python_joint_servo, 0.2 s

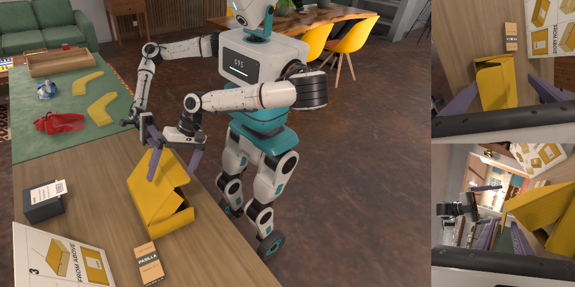R joints 82 41 -122 84 35 51 -61, 498 -20 184, 11 99 -1, 17 -2 -99, 39. L joints 117 34 -121 106 -96 59 -22, 547 146 200, 42 -4 -91, 90 -9 42, 128. Torso joints 393. Base. Camera 805 728 818, -47 -63 -62, -80 60 0
right.servo_j([1.427, 0.715, -2.134, 1.463, 0.607, 0.897, -1.069])
right.gripper.move(0.039)
left.servo_j([2.039, 0.597, -2.107, 1.851, -1.681, 1.028, -0.388])
left.gripper.move(0.128)
torso.move(0.393)
base.move(0.000, 0.000, 0.000)

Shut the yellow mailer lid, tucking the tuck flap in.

right.servo_j([1.430, 0.718, -2.133, 1.469, 0.607, 0.892, -1.070])
left.servo_j([2.042, 0.598, -2.105, 1.851, -1.678, 1.030, -0.390])
torso.move(0.392)
